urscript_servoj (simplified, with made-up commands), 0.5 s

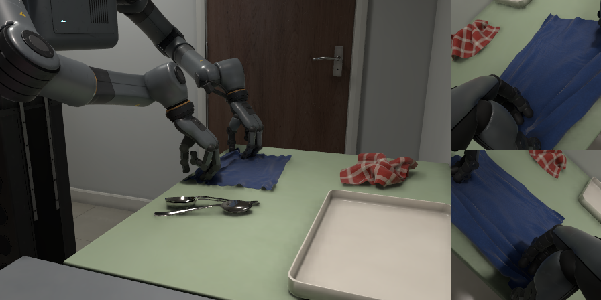R joints 42 35 -87 115 19 -76 90, 387 32 24, -24 1 -97, 96 16 -24, 29, tips 17 24 123, 26 69 124, 6 69 124, -13 40 66. L joints -2 62 -37 123 34 -56 37, 420 244 22, -24 -1 -97, -94 25 23, 29, tips 17 -24 123, 26 -70 125, 6 -70 124, -13 -40 67. Torso joints 725. Base. Camera 803 -838 333, -35 90 -26, 93 37 0
right: servoj([0.7370, 0.6163, -1.5144, 2.0146, 0.3350, -1.3334, 1.5638])
right: rq_move(178)
right: set_thumb([0.017, 0.024, 0.123])
right: set_index([0.026, 0.069, 0.124])
right: set_middle([0.006, 0.069, 0.124])
right: set_ring([-0.013, 0.040, 0.066])
left: servoj([-0.0325, 1.0847, -0.6426, 2.1382, 0.5951, -0.9746, 0.6497])
left: rq_move(179)
left: set_thumb([0.017, -0.024, 0.123])
left: set_index([0.026, -0.070, 0.125])
left: set_middle([0.006, -0.070, 0.124])
left: set_ring([-0.013, -0.040, 0.067])
set_torso([0.725])
set_base([0.000, 0.000, 0.0000])

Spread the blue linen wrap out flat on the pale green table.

right: servoj([0.7921, 0.6416, -1.4344, 2.0677, 0.4277, -1.3885, 1.5081])
right: rq_move(179)
right: set_index([0.025, 0.070, 0.124])
right: set_middle([0.006, 0.070, 0.124])
left: servoj([-0.0030, 1.1389, -0.5810, 2.2108, 0.6602, -1.0462, 0.6692])
left: set_thumb([0.017, -0.025, 0.123])
left: set_index([0.025, -0.070, 0.125])
left: set_ring([-0.013, -0.041, 0.067])
set_base([0.000, 0.000, -0.0002])
